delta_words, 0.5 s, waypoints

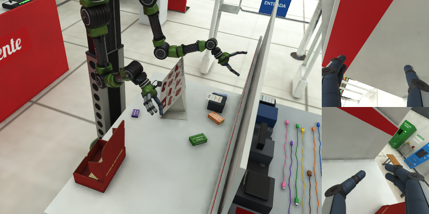R 29 850 965, 36 39 -85, -61 -59 -53, 43, tips 0 -31 145, 12 30 147, -12 29 147. L 580 899 1536, 97 15 -17, -21 85 -48, 126, tips 0 76 145, 12 -73 146, -12 -74 147. Base. Camera 1261, 4 65 76, 100 -6 0

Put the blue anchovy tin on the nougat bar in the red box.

R right 1 away 1 open 1t500500500i500500500m500500500 L right 17 down 62 away 60 tipnear 19 ccw 24 tipleft 15i500500501m500500500 B500500500
